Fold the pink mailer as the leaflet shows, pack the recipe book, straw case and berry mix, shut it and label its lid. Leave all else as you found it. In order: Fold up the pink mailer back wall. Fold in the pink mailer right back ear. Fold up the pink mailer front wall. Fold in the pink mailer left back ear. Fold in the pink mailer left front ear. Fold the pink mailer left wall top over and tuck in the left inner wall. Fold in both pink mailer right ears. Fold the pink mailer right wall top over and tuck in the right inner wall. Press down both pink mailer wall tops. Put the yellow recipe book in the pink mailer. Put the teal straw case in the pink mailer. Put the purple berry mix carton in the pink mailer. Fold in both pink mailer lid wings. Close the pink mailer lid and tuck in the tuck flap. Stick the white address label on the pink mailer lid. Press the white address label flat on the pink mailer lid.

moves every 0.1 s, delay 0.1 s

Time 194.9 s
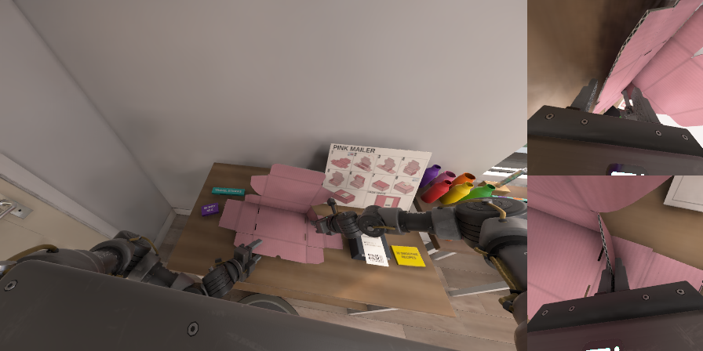C550 R557690340467584544590514541003e623589290 L497682310556554563509421560060e403629291

R501517499499499498500 L502495506
R501517499499499496500 L502493506
R501516499498499493500 L504493507499499500500e503497507
R501515499497500491500 L507493509497499500500
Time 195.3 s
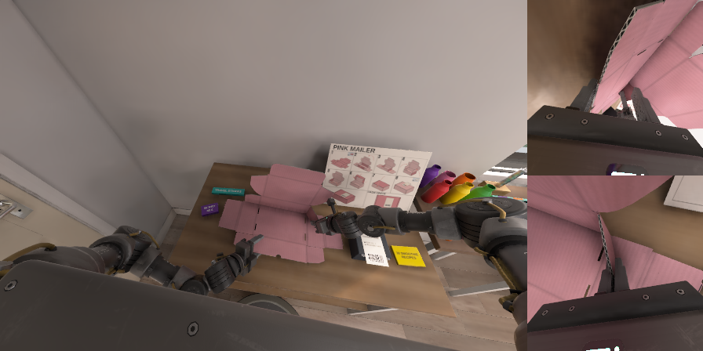C550 R557690339468584544590513541002e623589290 L498680313556555562510421561061e402628293

R501515499496500490500 L515492511493500501500
R502514499496499490500 L521492512488500501500
R502515499496499492500 L527492513486500501500
R502515499496499494500 L530494513485500501500e517474542
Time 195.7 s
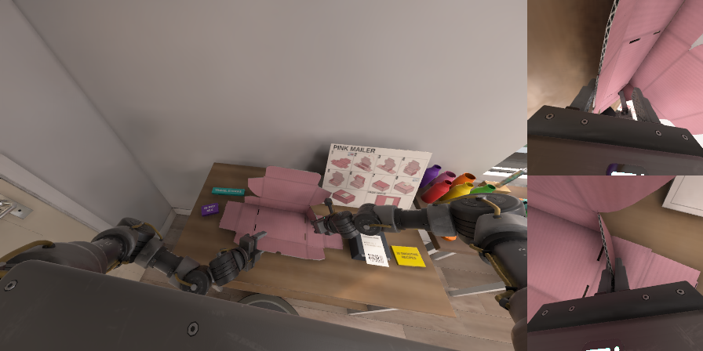C550 R557690339475586544591506541003e621588292 L502678315555561557511427567061e405625299

R502514499495499494500 L531495512485500502500e519473541
L530496513486499502500e520478532
R502514499495500495500 L529497513486499502500
R502514499496500495500 L531498513486500502500
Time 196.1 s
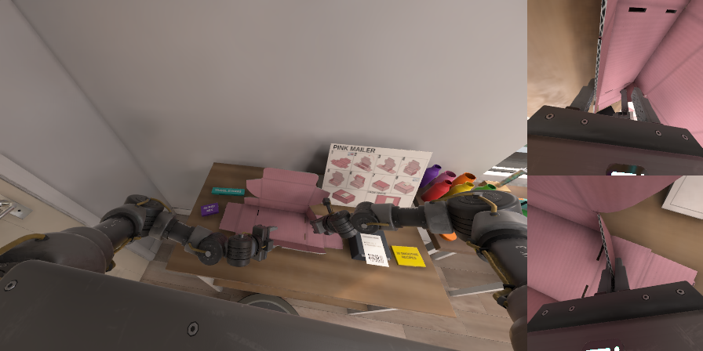C550 R557690339477587544591503541003e619587293 L513676318553572545513441580061e411616313

L536498517484500502500
L542500520482500502500
L539504524479499503500
L533509525478499503500
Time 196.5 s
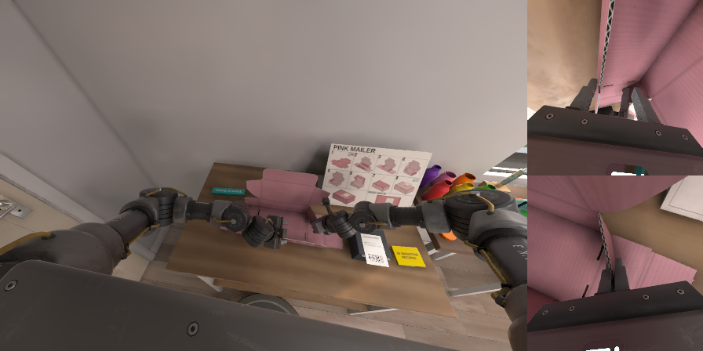C550 R558690340480587545592500540003e619587294 L525675323551581529515459590061e425614318

L523513524477499503500
L516516521478499503500
L510512515484499502500
hold
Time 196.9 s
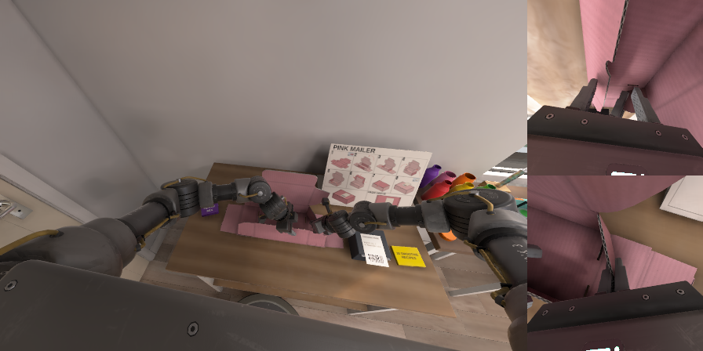C550 R558690340480587544591500540003e618587294 L534679330546588506516485598061e442609323

hold
hold
hold
L495480508502500498460e488490509
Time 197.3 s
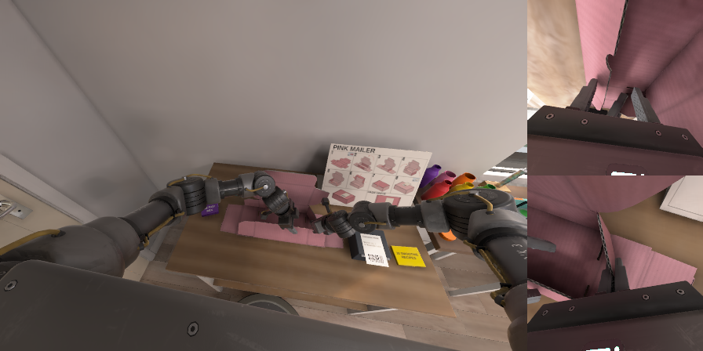C550 R557690340481587545592500540003e618587294 L536680332545589497516495599060e445608323

L487461513503500497460
L467461518504500495460
L448478518504500495460
L435494517504501494470
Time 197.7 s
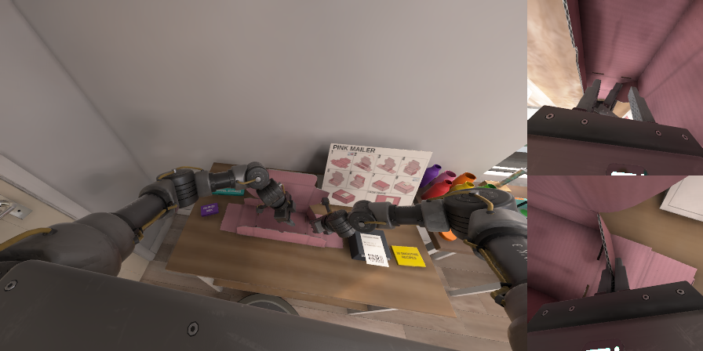C550 R557690339480588544592500540003e618587294 L530669336548588501515491598042e435603327

L432501516504501494500
L432504516503501494500
L433504516503501494500
L434504516503501494500e437488474
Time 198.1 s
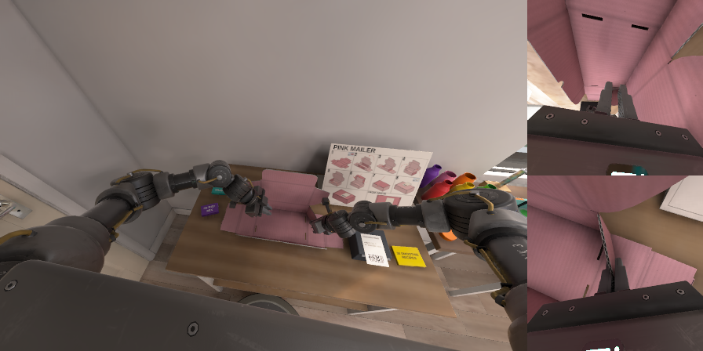C550 R558690339481588544592500540003e618587294 L504667342555583505515484598012e407603322

L434505517503501494500e444486474
L441507524503501494500e459486480
L451511533502501495500
L471515546
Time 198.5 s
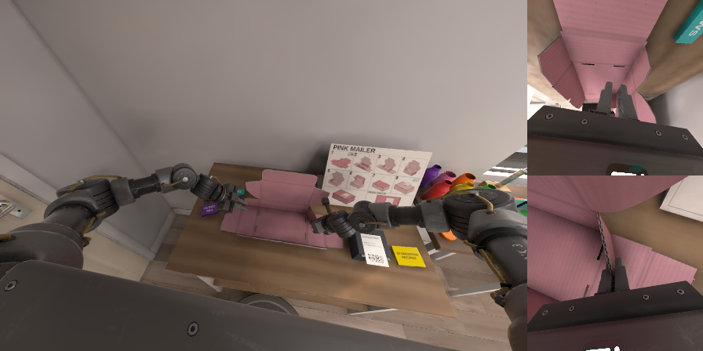C550 R558690339481588544592500540003e618587294 L481669348561579507515480597012e385598312

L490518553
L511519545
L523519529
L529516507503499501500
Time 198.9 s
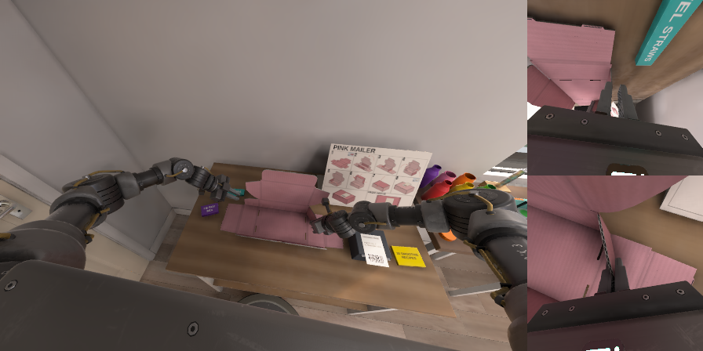C550 R557690339481588544592500540003e618587294 L472675366564576508515478596012e392598317

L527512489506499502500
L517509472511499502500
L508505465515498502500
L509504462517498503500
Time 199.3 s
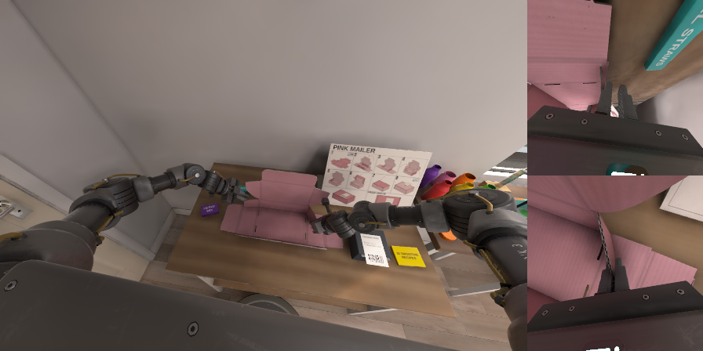C550 R557690339481588544592500540003e618587294 L481680364563577514515471594012e396603316

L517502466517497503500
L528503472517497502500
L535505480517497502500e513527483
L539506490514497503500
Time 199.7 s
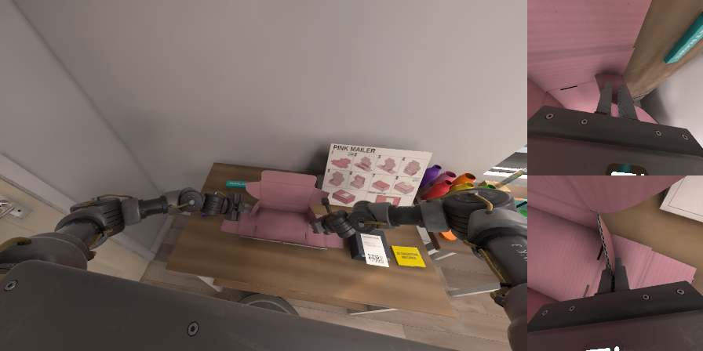C550 R558690340481588544591499540003e618587294 L487681351559573534513450585012e390611305

L541506500511496504500
L538504512507495505500
L531503517503496505500
L520501516
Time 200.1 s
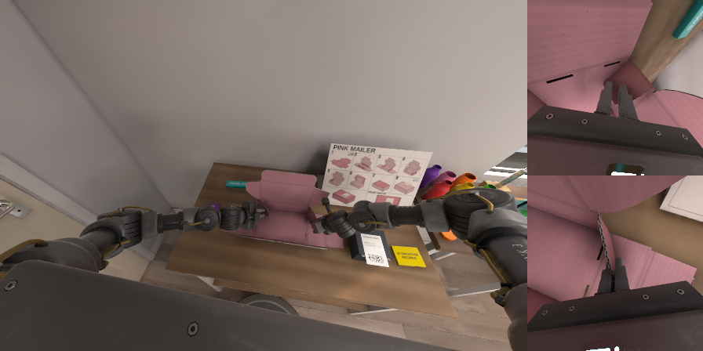C550 R558690339481588544592500540003e618587294 L502682349553569548512437577012e401620303

hold
hold
hold
hold
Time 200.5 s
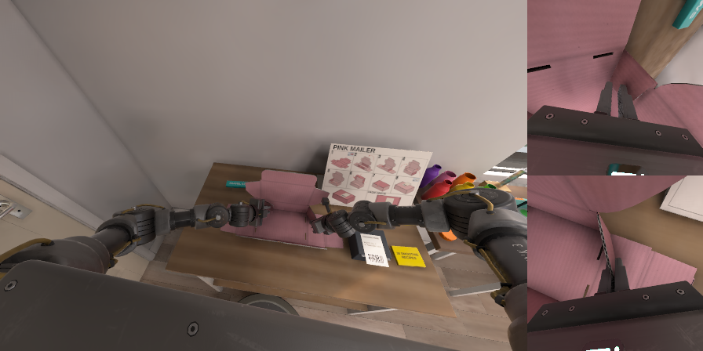C550 R557690339481588544592500540003e618587294 L506683353550570550512437577012e407621305

hold
hold
L500501501
hold
hold
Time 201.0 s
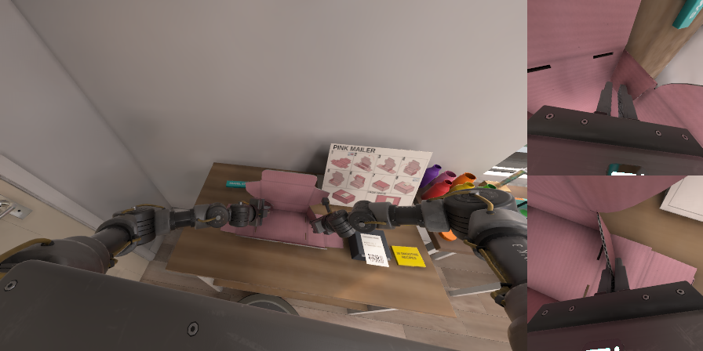C550 R557690339481588544592500540003e618587294 L506682353551570550512437577012e407621305

hold
L492486495500501499500
L483472487499503497500
L474465477496503498500
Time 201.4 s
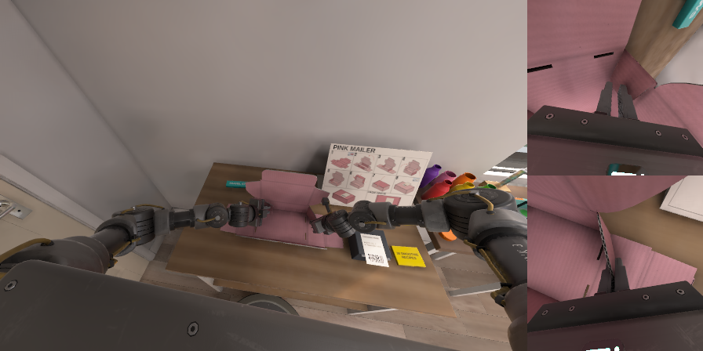C550 R557690339480588544591500540003e618587294 L505681352551570550512437577012e406620305

L470471468492502500500e464477500
L470483458487500504500e472479502
L471498448483499507500e482483504
L471506441480498508500e490486507
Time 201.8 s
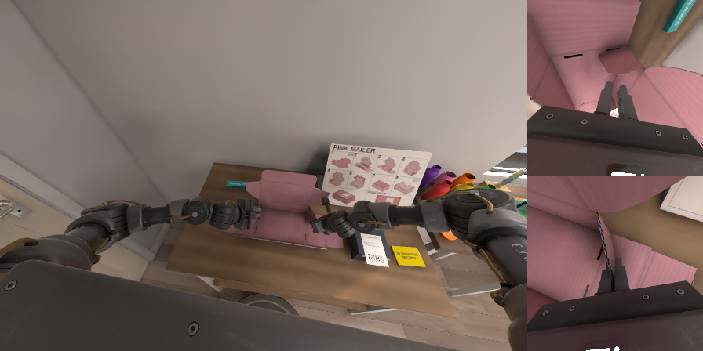C550 R558690340481588544591500540003e618587294 L495669340552574542513444582012e392613305

L471507440480497509500e496486511
L470507440480497509500e500487512
L471510445481498509500
L479525469485499507500
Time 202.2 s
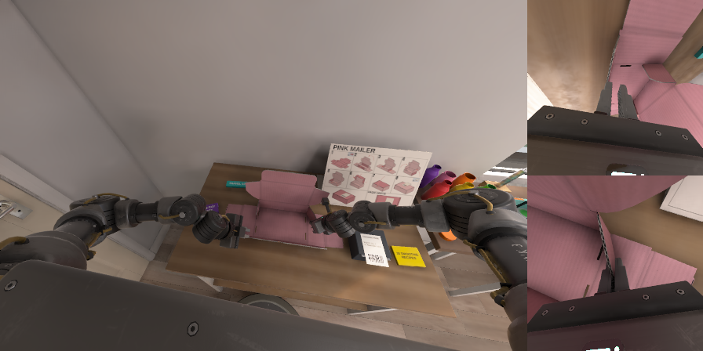C550 R557690339481588544591500540003e618587294 L483671316543587523515468593012e389608307

L488539498491499504500
L492538523495500502500
L491525537497500501500
L495506543497500501500
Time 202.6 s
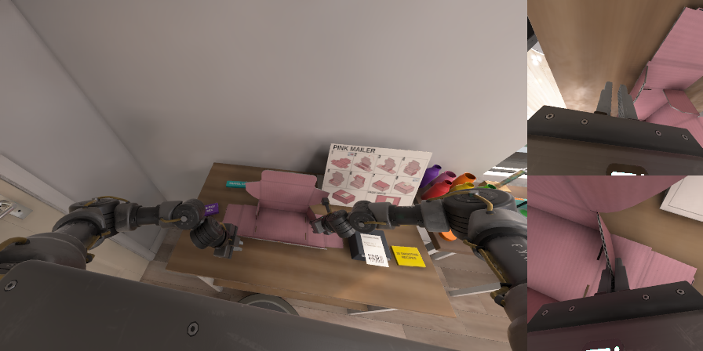C550 R557690339481588544592500540003e618587294 L477683311537592511515482597012e388609305

L502494542496500501500
L514491538494500501500
L525491534493500501500
L534494525494500502500
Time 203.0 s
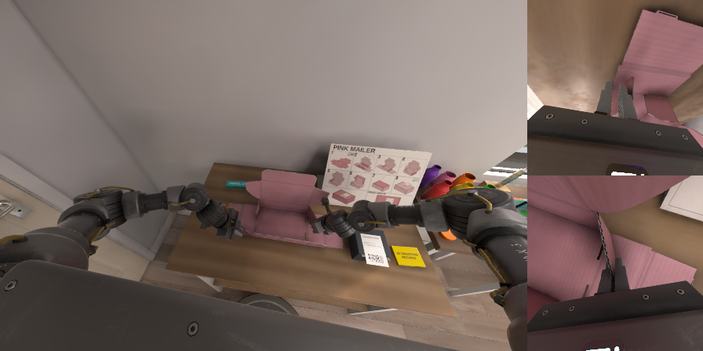C550 R558690339481588544592500540003e618587295 L477682327536593506516488598012e393606312

L539498516494500502500
L543503504493500501500
L541507494493499501500
L535510484493500501500
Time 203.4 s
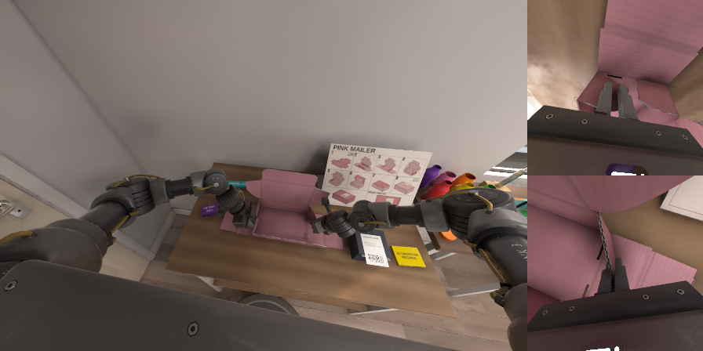C550 R557690339481588544592500540003e618587294 L491681333534594497516497599012e410605321

L526511479494500501500
L514509484
L504503496
L489496513502500500500e489492504
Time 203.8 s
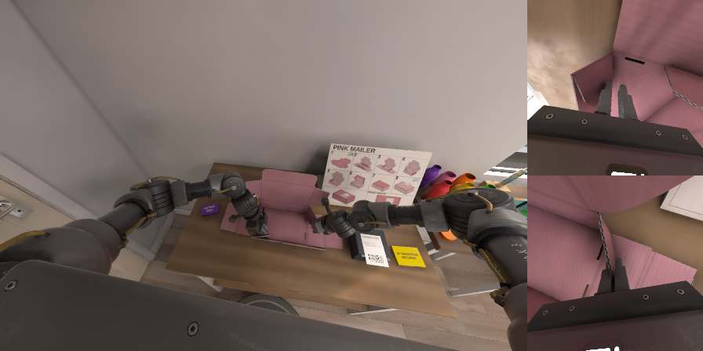C550 R557690339481588544592500540003e618587294 L502684326533594490516505599012e420609321

L477492524505500499500
R501513497497499501500 L462491523508500499500
R501513497497499503500 L452493512508500499500
R501513497498499504500 L443489501505500501500
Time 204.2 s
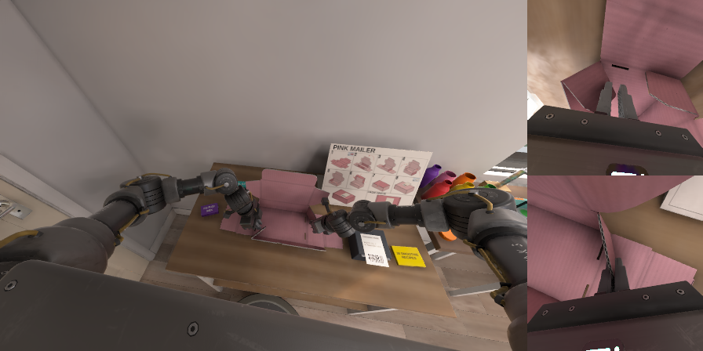C550 R557690339481588544592500540003e618587294 L496682331534594495516500599012e412606322

R501514497498499505500 L439485495500500503500
R500514497499498506500 L436487495496500505500
R500515497500498507500 L432494495495500507500
L432507494497500508500
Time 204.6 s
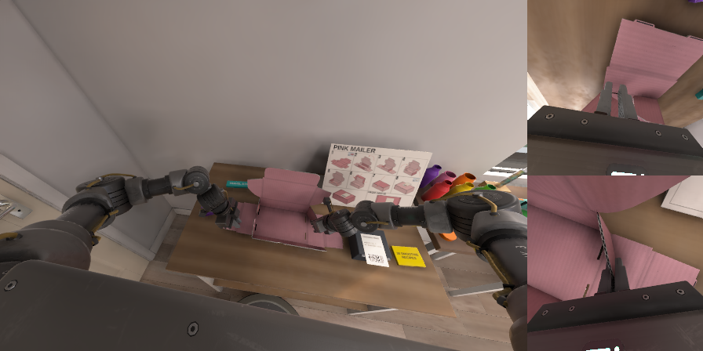C550 R558690340477588542592505540003e620587293 L471677331531595499516496599012e392599316

L438516493499500507500e464487479
L460515495
L484507499500500502500
hold
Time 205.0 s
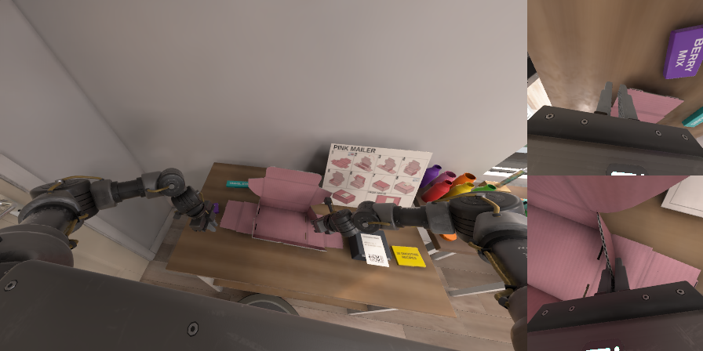C550 R558690340475587543591506540003e621587293 L447680329523597497516500599012e379594309

hold
hold
L501501502
L501503502499500500540
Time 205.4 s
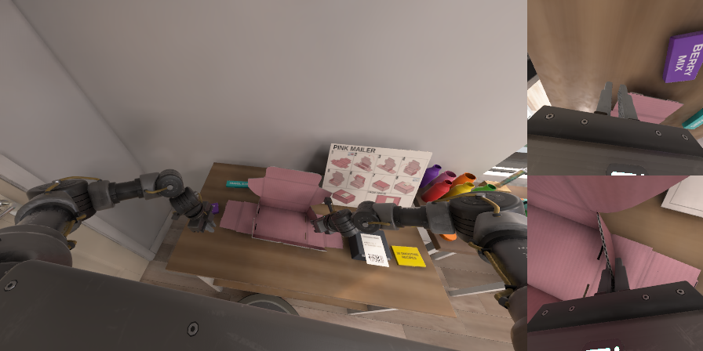C550 R558690340475587543591507540003e620587293 L447680329522597497516499599012e378594309

L501511504499500500540
L501521505500501500540
L501526505500501500540
L503524503499500498540
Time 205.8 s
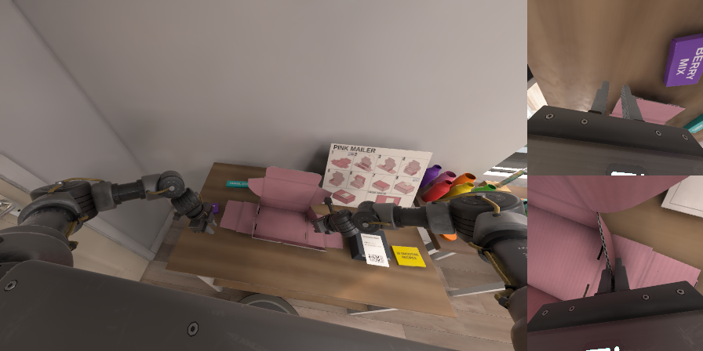C550 R558690340475587543591506540003e621587293 L446683329523597496516500599023e379595309

L508515501498500493540
L511506499498500489540
L513500498499500487527
L512497497501500487500
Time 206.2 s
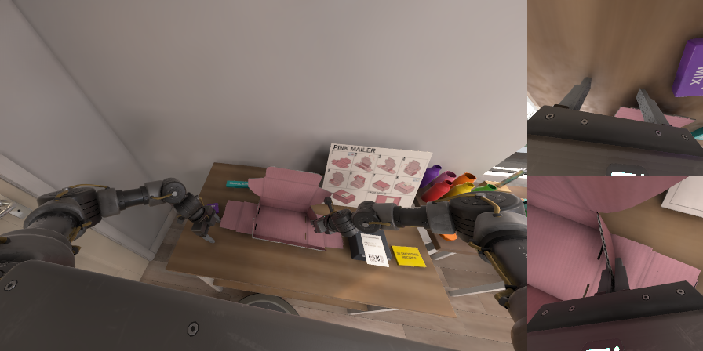C550 R558690339475587543591506540003e621587293 L449691329531595494517500599087e379599306

R500515497499499501500 L514494495505498489500
R500514497499499498500 L518491493510495490500
R500513497498499496500 L528487490517491491500
R500512497497499495500 L537486487522489491500
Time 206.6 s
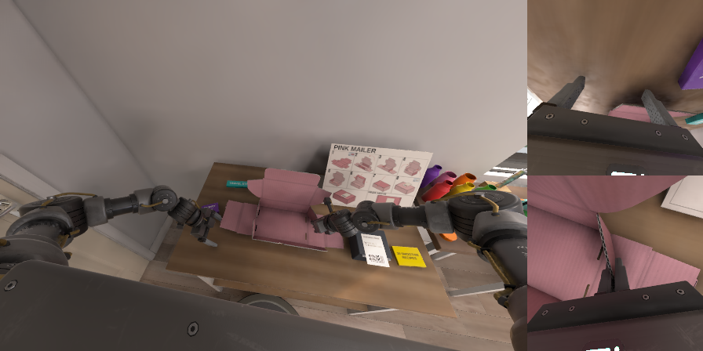C550 R558690339477588543591504540003e620587293 L453688327545590502513492599100e374599299

L542484486524489491500
L542485488525489491500
R499513497497500500500 L539486491525489494500
L536489494524490497500e526548455
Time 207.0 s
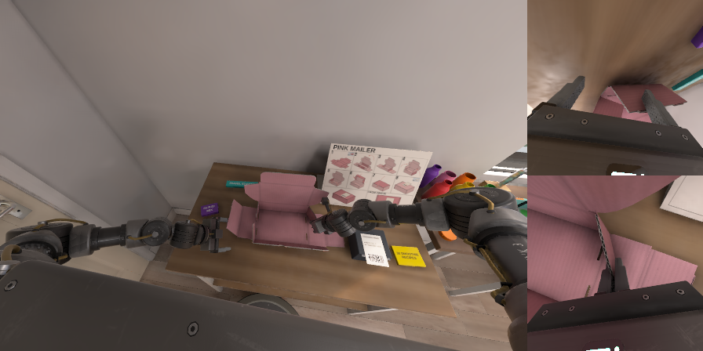C550 R558690339481588543591500541003e618587294 L466682322552578536495461592100e370608284

L531490496519493498500e530543462
L527491497514495499500e529534471
L525490500508498499500e525524484
L525490504
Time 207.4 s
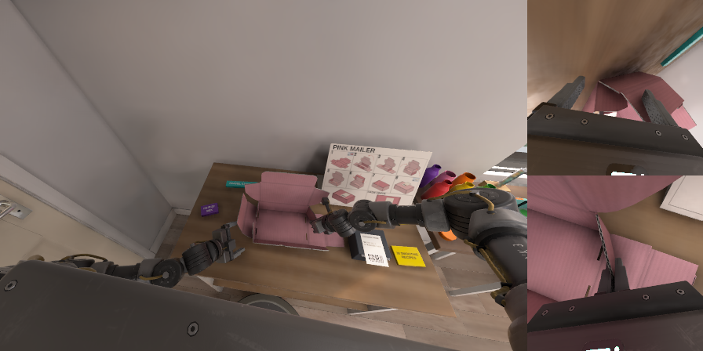C550 R557690339480588543591500541003e618587294 L478678320550563560484439578100e379624270

R499512497 L523489515496503499500
L521489523490506498500
L519489529488510499500
L519492528487513500500
